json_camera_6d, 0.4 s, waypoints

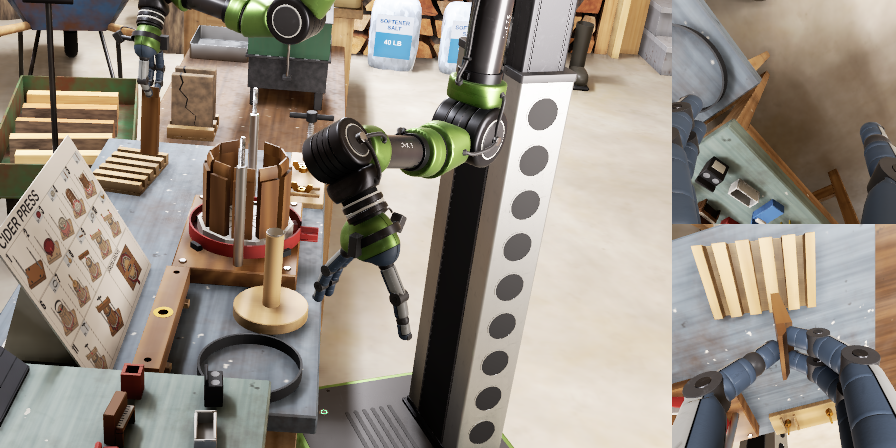R -424 -308 2097, -7 86 51, 18 -49 85, 1, tips 0 -10 144, 12 8 146, -12 8 146. L 39 123 1323, -8 89 45, 77 34 -54, 126, tips 0 75 145, 12 -74 147, -12 -74 147. Base. Camera 905, 8 -89 -44
{"right": {"position": [-0.424, -0.308, 2.097], "rotation": [-0.981, -0.153, 0.121, 0.182, -0.494, 0.850], "gripper": 0.001, "thumb": [0.000, -0.010, 0.144], "index": [0.012, 0.008, 0.146], "middle": [-0.012, 0.008, 0.146]}, "left": {"position": [0.039, 0.123, 1.323], "rotation": [0.634, -0.301, 0.712, 0.769, 0.340, -0.541], "gripper": 0.126, "thumb": [0.000, 0.075, 0.145], "index": [0.012, -0.074, 0.147], "middle": [-0.012, -0.074, 0.147]}, "base": [0.000, 0.000, 0.000]}

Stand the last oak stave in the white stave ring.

{"right": {"position": [-0.335, -0.305, 1.988], "rotation": [-0.968, -0.178, 0.178, 0.244, -0.491, 0.837], "gripper": 0.000, "thumb": [0.000, 0.013, 0.132], "index": [0.012, -0.009, 0.137], "middle": [-0.012, -0.011, 0.137]}, "left": {"position": [0.039, 0.123, 1.323], "rotation": [0.634, -0.301, 0.712, 0.769, 0.341, -0.540], "gripper": 0.126, "thumb": [0.000, 0.075, 0.145], "index": [0.012, -0.074, 0.147], "middle": [-0.012, -0.074, 0.147]}, "base": [0.000, 0.000, 0.000]}
